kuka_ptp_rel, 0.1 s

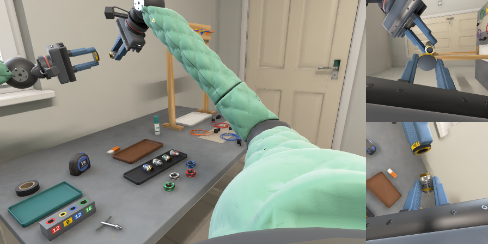R joints 72 21 -38 94 -112 82 -77, 902 10 405, 46 64 -61, 50 38 78, 23. L joints 98 51 -96 108 92 11 72, 870 80 396, 54 -82 17, 38 6 -92, 34. Torso joints 558. Camera 107 -215 408, 95 1 -31, 0 -100 -3

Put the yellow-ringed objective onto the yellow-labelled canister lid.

R: PTP_REL {A1 -0.04, A2 -0.21, A3 -0.15, A4 0.26, A5 0.16, A6 -0.63, A7 -1.54}
R: GRIP(16.6)
L: PTP_REL {A1 -0.21, A2 -0.06, A3 0.34, A4 -0.10, A5 -0.52, A6 -0.14, A7 11.85}
L: GRIP(0.0)
